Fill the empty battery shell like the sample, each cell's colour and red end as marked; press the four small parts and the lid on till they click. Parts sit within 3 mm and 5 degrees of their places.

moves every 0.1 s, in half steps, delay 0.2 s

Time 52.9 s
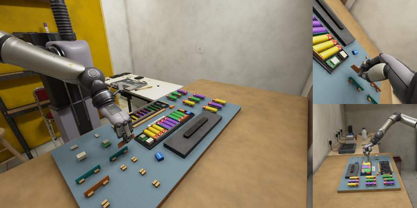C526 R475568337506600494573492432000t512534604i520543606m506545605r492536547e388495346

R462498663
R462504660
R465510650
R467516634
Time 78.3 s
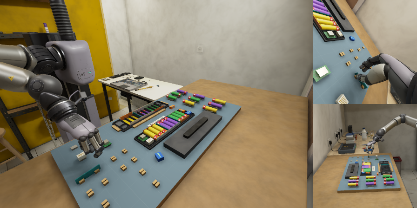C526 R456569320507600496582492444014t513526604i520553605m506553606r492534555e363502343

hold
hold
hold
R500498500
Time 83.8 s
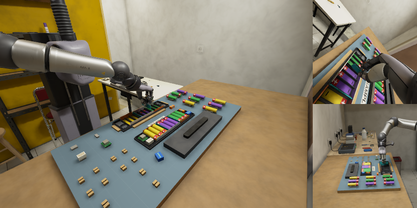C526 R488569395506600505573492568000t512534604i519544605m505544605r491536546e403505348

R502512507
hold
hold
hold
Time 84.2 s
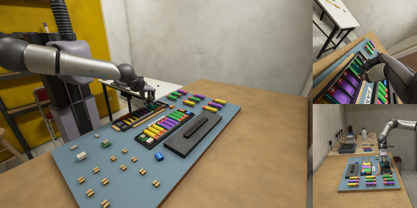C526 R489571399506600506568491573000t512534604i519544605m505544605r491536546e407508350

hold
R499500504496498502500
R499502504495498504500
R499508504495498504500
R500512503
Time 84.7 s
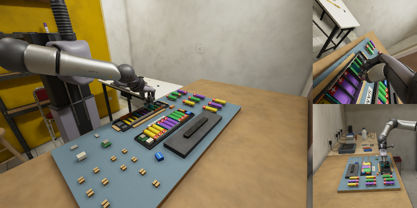C526 R489572399505600506568492573000t512534604i519544605m505544605r491536546e407508350

R500518503
R500520503
R500518503
R499514502
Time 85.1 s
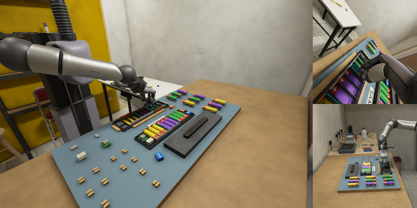C526 R489573399504600504567494574000t512534604i519544605m505544605r491536546e409508351

R499508502
hold
hold
hold
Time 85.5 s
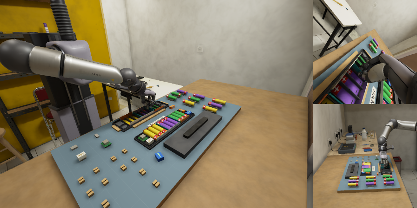C526 R489576399504600504567494574000t512534604i519544605m505544605r491536546e409509351

R500500503
R500502503t501509497i499496499m499495498
Rt500503499i500498499m500498499
Rt500499500i500501500m500501500
R499500502t500498500i500502500m500502500
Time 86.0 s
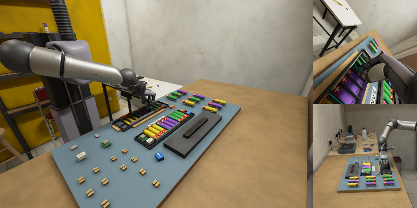C526 R489576399504600504567494574000t512534604i519544605m505544605r491536546e409509351

Rt500497500i500503500m500503500
Rt500496500i500504500m500504500
Rt500495500i500506500m500506500r500499504
Rm500505500
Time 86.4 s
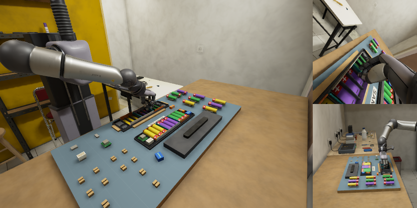C526 R489577399504600504567494574003t512531604i520547605m505547605r491536546e409509351

Rr501499504
Rr501499505
R500494503
R500478503r500499503
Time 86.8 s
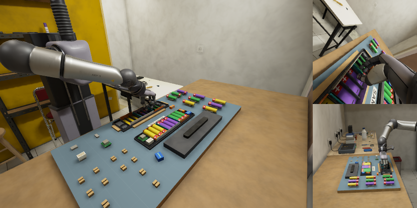C526 R489577399504600504567494574013t512527604i520552605m505552605r491535551e409509351

R500458503r500500502
R499448502
R499450502e491482498
R499466502e494492498
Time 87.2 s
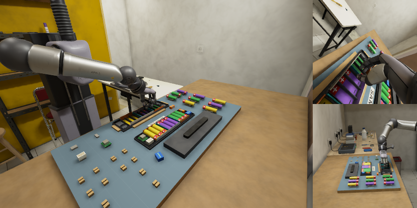C526 R489574399504600504568494574013t512527604i520552605m505552605r492534555e409508351

hold
R499492502
hold
hold
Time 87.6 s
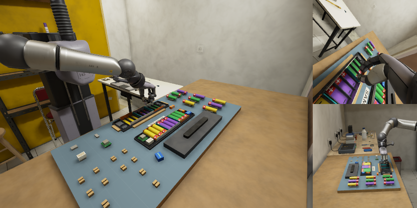C526 R489568399504600504568494574013t512527604i520552605m505552605r492534555e408506351

Ri500501500
Rt500496501i500506501m500498498
Rt500485503i499518503m499488488
Rt500472501i497528500m499483472
Rt501469498i496528497m500488464
Rt501477497i495519496m501497473
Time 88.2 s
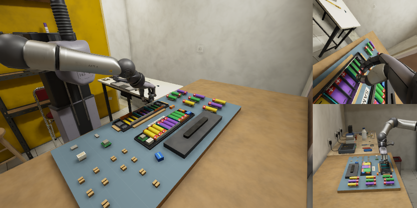C526 R489568399504600504567494574020t512521605i520560607m505548601r492534555e407506350

Ri496509497m501501486
Ri497503499
Rm500500498
hold
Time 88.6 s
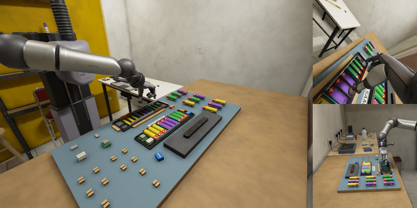C526 R489568399504600504568494574059t513491604i514588604m505536564r492534555e407506350

B500502503
B502511512
B506523526
B509537541
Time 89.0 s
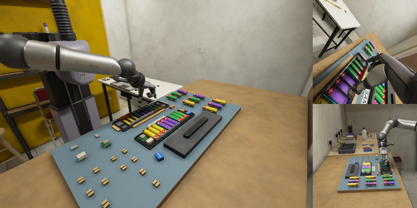C526 R489568400504600504567494574061t513490603i513589604m505536563r492534555e408506351

B510548554
B511556564
B512561570
B512564573
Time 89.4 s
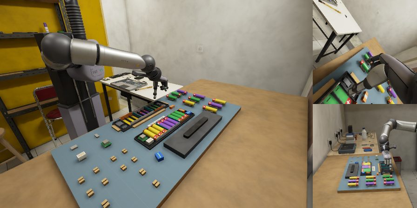C526 R507568427503600505557494582061t513490603i513589604m505536563r492534555e429506365

R499498502 B512564573
B512560569
B511553562
B509544551
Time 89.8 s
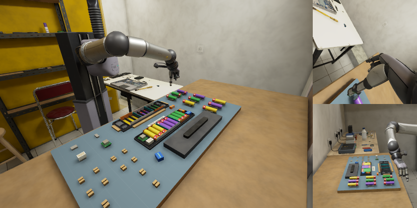C526 R528568475502600505538495592061t513490603i513589604m505536563r492534555e463506397

B507534539
B505521524
B502508510
hold
